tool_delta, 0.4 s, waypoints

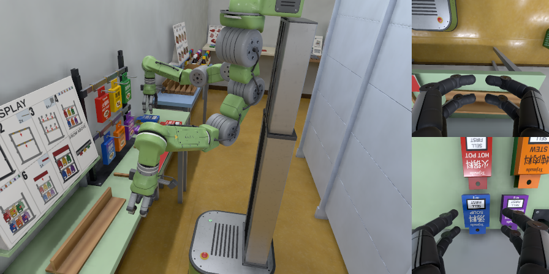R -290 591 1450, -2 100 -1, -10 -2 -99, 79, tips 18 -48 146, 18 48 146, -18 48 146, -18 -48 147. L -165 585 622, -17 99 2, -14 0 -99, 15, tips 18 15 130, 18 -15 131, -18 -15 131, -18 16 131. Base. Camera 698, 3 47 88, 100 -6 0

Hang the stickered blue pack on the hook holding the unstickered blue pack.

R484490548502502501499t500500500i500501500m500500500r500500500 L500500500500500500499t500500500i500500500m500500500r500500500
